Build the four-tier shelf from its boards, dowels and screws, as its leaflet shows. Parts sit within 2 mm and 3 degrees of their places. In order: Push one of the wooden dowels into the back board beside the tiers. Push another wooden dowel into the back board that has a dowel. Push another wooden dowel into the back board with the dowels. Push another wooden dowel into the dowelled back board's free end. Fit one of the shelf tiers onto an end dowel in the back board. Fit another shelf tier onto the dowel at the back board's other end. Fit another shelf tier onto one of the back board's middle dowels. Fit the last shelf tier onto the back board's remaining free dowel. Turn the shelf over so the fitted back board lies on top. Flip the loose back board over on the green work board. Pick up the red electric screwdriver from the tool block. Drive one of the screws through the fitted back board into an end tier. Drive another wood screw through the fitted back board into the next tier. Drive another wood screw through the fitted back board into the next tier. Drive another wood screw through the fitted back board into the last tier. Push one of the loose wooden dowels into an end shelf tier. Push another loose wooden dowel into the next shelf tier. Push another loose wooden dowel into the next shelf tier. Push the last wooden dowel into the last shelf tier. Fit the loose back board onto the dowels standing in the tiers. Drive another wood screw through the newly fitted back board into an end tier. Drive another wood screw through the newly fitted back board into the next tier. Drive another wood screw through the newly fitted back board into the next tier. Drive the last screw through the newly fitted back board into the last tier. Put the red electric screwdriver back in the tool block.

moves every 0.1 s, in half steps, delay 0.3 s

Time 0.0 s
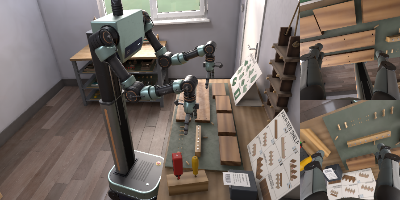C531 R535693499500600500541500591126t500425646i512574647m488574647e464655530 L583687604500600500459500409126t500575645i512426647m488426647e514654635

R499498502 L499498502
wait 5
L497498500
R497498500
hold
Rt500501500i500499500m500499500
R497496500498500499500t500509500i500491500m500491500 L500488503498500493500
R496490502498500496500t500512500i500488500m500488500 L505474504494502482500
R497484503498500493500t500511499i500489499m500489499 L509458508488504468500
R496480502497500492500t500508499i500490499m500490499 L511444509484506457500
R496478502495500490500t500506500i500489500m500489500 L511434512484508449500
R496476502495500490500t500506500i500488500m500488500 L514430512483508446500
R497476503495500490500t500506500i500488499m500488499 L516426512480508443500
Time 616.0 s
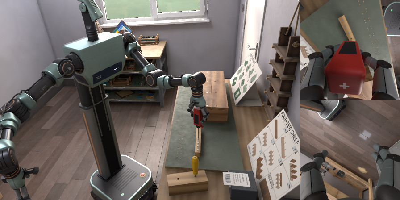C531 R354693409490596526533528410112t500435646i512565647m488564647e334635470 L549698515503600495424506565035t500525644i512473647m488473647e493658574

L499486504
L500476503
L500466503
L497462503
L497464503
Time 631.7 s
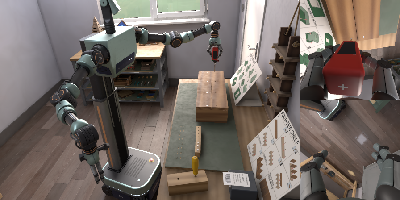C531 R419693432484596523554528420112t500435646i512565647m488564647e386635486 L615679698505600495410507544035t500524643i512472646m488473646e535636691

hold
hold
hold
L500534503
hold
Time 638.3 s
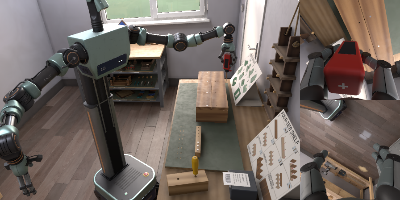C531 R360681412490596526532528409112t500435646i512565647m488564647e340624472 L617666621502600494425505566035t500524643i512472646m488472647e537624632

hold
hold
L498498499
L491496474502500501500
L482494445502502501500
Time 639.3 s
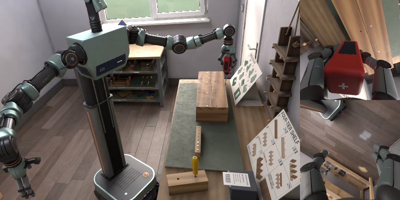C531 R359682411490596526532528409112t500435646i512565647m488564647e339624472 L611665604501600496426503567035t500524643i512472646m488472647e536627624

L457510381500502497500
L452512382500502497500
L445516383500500497500
L440518390500500497500
L434518393
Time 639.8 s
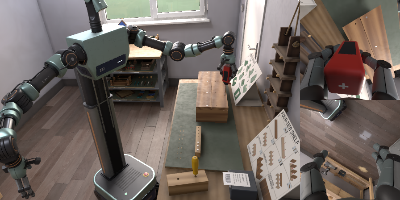C531 R359682411490596526532528409112t500435646i512565647m488564647e339624472 L601669572502600498427503568035t500524644i512472646m488472647e530633605

L427518397
L422520401
L417522407
L414524410499500502500
L409526413
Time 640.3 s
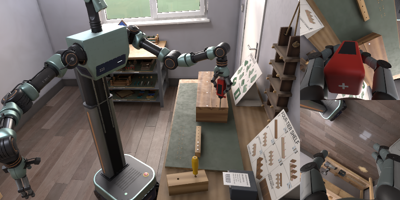C531 R359682411490596526532528409112t500435646i512565647m488564647e339624472 L583674543503600498427503568035t500524644i512472646m488472647e520639589

L409524416499498502500
L408526417496496502500
L409528421494496500500
L422534438494498500500
L441540455496500499500
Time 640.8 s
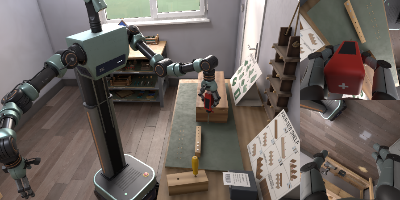C531 R359682411490596526532528409112t500435646i512565647m488564647e339624472 L560682520502600498426503567035t500524644i512472646m488472647e505645576

L470542479
L488542495
L500524506
hold
hold
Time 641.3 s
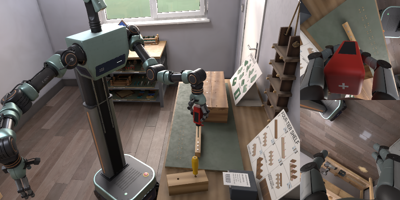C531 R359682411490596526532528409112t500435646i512565647m488564647e339623472 L547693509503600495425505566035t500524644i512472646m488472647e495649572

hold
hold
hold
hold
L499494504
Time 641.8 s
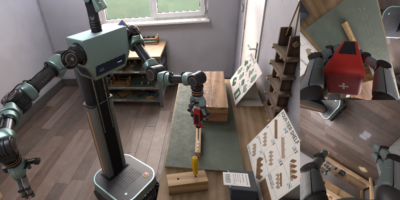C531 R359682411490596526532528409112t500435646i512565647m488564647e339624472 L548694509502600495425505566035t500524644i512472646m488472647e495649572

hold
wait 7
L498500499
L497506495498498499500
L495510496
L499510502
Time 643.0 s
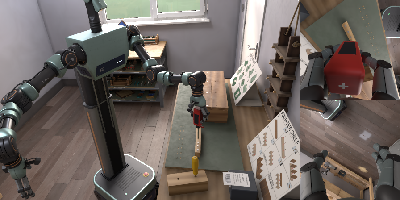C531 R359682411490596526532528409112t500435646i512565647m488564647e339624472 L548694509503600495425505566035t500524644i512472646m488472647e495649572

L500508503
L499506504
L499506504
L499504504
L499504504
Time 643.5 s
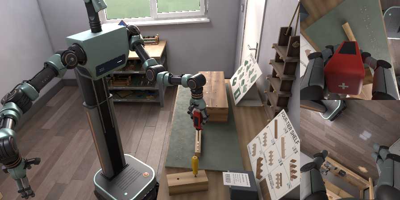C531 R359682411490596526532528409112t500435646i512565647m488564647e339624472 L547697508503600494425506565035t500524644i512472646m488472647e494649572

hold
hold
hold
hold
L500494503
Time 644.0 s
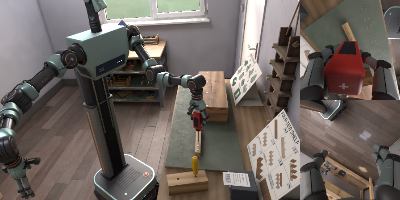C531 R359682411490596526532528409112t500435646i512565647m488564647e339624472 L547698508503600494425506565035t500524643i512472646m488472647e494649572

L500484503
L500474503
L499466502
L497464503
L499462504
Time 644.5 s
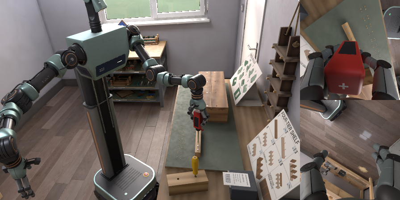C531 R359682411490596526532528409112t500435646i512565647m488564647e339624472 L548696508503600494425506565035t500524644i512472646m488472647e494649572

L499464504
L502460504
L509452513498500499500
L525446527497500497500
L552450553493500496500
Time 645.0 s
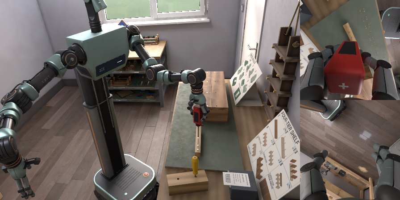C531 R359682411490596526532528409112t500435646i512565647m488564647e339623472 L547688508503600494425506566035t500524644i512472646m488472647e495647571

L575456578490500494500
L588464594491500492500
L588462597491500489500
L584456596491500489500
L579454595492502491500
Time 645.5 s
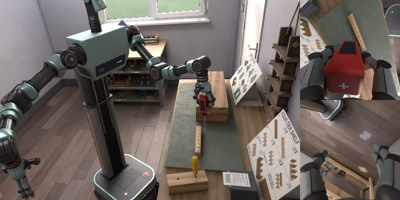C531 R359682411490596526532528409112t500435646i512565647m488564647e339623472 L562677522508599488425513565035t500524644i512472646m488472647e504649580

L575450594492502491500
L574448595492502491500
L570446600492502493500
L564446603491502495500
L556448609491502498500
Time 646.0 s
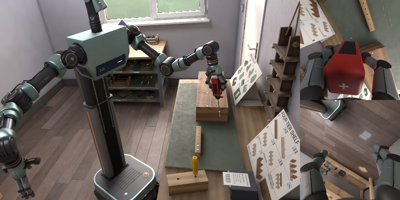C531 R359682411490596526532528409112t500435646i512565647m488564647e339624472 L583666546516597481428525565035t500525644i512472646m488472647e518648599

L551452618493500499500
L537464622493502502500
L526476626496502505500
L517488631499502507500
L509500630503502508500
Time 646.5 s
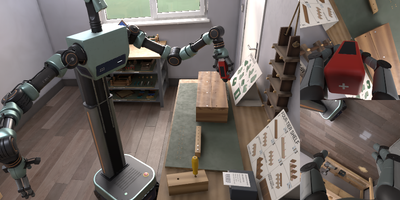C531 R359682411490596526532528409112t500435646i512565647m488564647e339624472 L598654573517595474429530564035t500525644i512472646m488472647e529641623

L507508633508502509500
L505512631511500509500
L506512627511500509500
L509508627512498508500
L514504631513496506500
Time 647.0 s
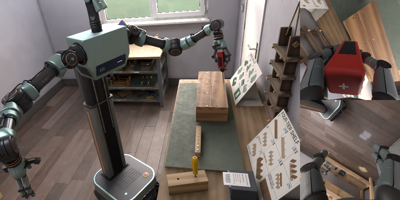C531 R359682411490596526532528409112t500435646i512565647m488564647e339624472 L601655607509597477428522566035t500525644i512472646m488472647e530634648

L514500628515496505500i500529490
L511500628513498503500
L507500623513498503500
L503512603511498502500
L500524577509498502500
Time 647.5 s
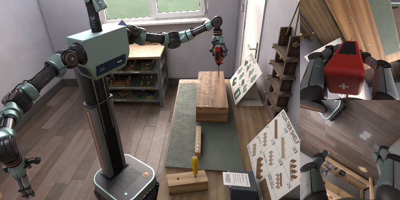C531 R359682411490596526532528409112t500435646i512565647m488564647e339624472 L605657640504599488426511566035t500524644i512472646m488472647e528625660

L497536543
L497538516
L497524500
hold
L496496499
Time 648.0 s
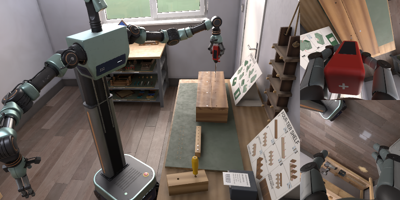C531 R359682411490596526532528409112t500435646i512565647m488564647e340624472 L606665658503600494425506566035t500525644i512472646m488472647e527624664

hold
hold
hold
hold
L496496499
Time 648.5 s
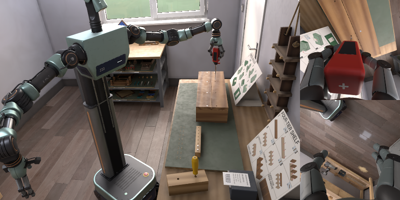C531 R359682411490596526532528409112t500435646i512565647m488564647e340624472 L606666657503600494425506566035t500525644i512472646m488472647e527624664

hold
L496496499
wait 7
L496496499
L495500496
L495502493
L495504493
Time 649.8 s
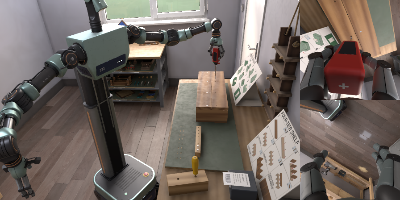C531 R359682411490596526532528409112t500435646i512565647m488564647e340624472 L606666657503600494425506566035t500525644i512472646m488472647e527624664

L495504496
L497506500
L496504502
L496506502
L496506502
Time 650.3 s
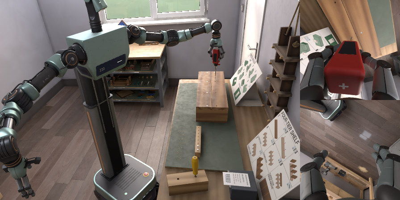C531 R359682411490596526532528409112t500435646i512565647m488564647e340624472 L606668655503600494425506566035t500524644i512472646m488472647e526625664

L497506500
L497506500
L497506500
L496506502
L496506502
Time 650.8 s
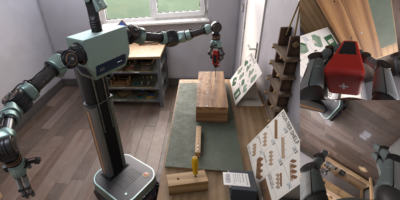C531 R359682411490596526532528409112t500435646i512565647m488564647e340624472 L606671655503600494425506566035t500524644i512472646m488472647e526626664

L497506503
L496506502
L497506500
L497506500
L497504500
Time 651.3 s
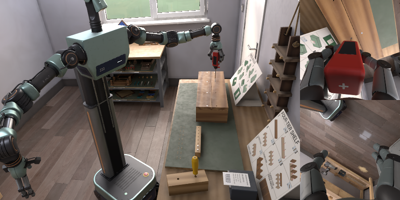C531 R359682411490596526532528409112t500435646i512565647m488564647e340624472 L606674655503600494425506566035t500524644i512472646m488472647e526627664

L496504502
L496504502
L496504502
L499506502
L499508502
